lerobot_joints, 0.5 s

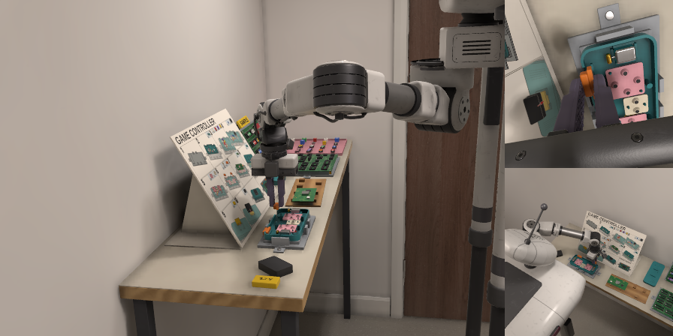R joints -62 104 99 126 83 74 28, 627 3 60, -1 0 -100, -100 0 1, 12. Torso joints 672. Base. Camera 328 1249 483, 27 -93 -25, -96 -26 -6
{"j1.pos": -62.4, "j2.pos": 104.2, "j3.pos": 99.0, "j4.pos": 126.3, "j5.pos": 83.2, "j6.pos": 74.5, "j7.pos": 28.0, "grip.pos": 11, "t1.pos": 672.2, "forward.pos": 0.0, "left.pos": 0.0, "turn_left.pos": 0.0}

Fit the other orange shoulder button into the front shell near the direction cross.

{"j1.pos": -63.6, "j2.pos": 103.0, "j3.pos": 99.3, "j4.pos": 125.9, "j5.pos": 83.5, "j6.pos": 73.3, "j7.pos": 28.4, "grip.pos": 8, "t1.pos": 672.0, "forward.pos": -0.2, "left.pos": 0.0, "turn_left.pos": 0.0}
